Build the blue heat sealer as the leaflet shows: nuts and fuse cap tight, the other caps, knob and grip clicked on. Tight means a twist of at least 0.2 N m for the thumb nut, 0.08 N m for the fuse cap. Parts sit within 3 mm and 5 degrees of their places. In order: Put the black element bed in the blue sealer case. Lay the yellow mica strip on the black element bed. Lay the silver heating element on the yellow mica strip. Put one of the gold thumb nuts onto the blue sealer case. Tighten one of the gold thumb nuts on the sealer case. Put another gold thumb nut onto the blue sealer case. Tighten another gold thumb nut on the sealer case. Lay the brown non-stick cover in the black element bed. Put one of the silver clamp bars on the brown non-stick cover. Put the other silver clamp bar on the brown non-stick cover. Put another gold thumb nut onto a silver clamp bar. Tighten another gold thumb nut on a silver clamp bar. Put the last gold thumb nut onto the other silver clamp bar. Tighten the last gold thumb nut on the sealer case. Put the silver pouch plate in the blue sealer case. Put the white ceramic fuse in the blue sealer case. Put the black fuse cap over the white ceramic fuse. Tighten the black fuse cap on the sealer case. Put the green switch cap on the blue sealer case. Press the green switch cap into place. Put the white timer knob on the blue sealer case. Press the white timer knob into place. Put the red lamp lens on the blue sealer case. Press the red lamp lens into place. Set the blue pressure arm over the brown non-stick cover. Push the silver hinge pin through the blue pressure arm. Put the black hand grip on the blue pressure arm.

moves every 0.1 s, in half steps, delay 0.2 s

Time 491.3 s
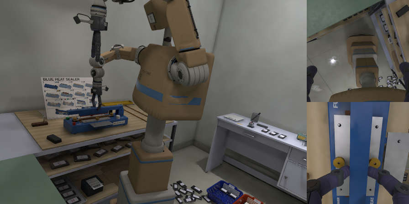C514 R420611591504600499568496427021t500482645i500520646e443517631 L443516465500600500464500593126t500575646i500426647e508449447

R504520500
R508516503
R510502507
R509498505
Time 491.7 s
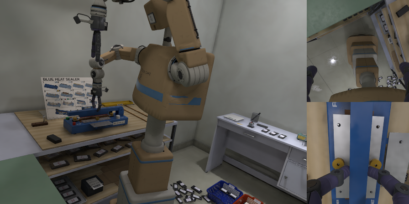C514 R420615591505600499568496427021t500482645i500520646e442518630 L443516465500600500464500593126t500575646i500426647e508449447

R508500503
hold
hold
hold
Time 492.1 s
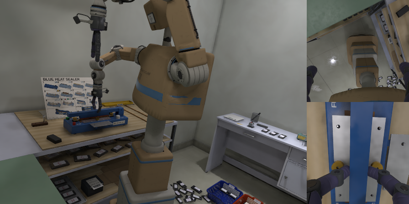C514 R420615592504600499568496427021t500482645i500520646e443518631 L443516465500600500464500593126t500575646i500426647e508449447

R507498501t500513495i500479492
Rt500499500i500499500
Rt500498500i500502500
Rt500496500i500504500
Rt500492500i500507500
